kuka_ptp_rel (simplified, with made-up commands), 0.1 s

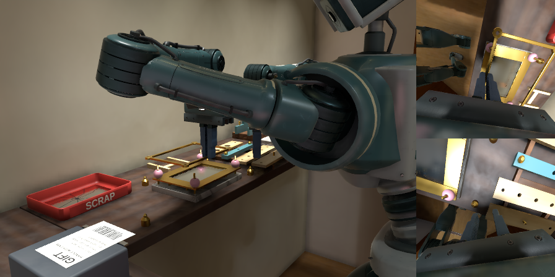R joints 94 31 -86 122 -84 93 -122, 337 -69 910, 0 0 -100, 55 -83 0, 32. L joints 113 42 -98 124 108 -88 -9, 347 133 951, 0 0 -100, 100 2 0, 5. Torso joints 301. Base. Camera -194 821 1191, 60 -76 -23, -79 -62 -2

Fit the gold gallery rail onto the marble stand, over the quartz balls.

R: PTP_REL {A1 0.02, A2 -0.09, A3 0.00, A4 -0.11, A5 0.03, A6 0.04, A7 -0.02}
L: PTP_REL {A1 -0.60, A2 -1.07, A3 -0.21, A4 -0.24, A5 -0.66, A6 0.69, A7 0.79}
L: GRIP(0.0)
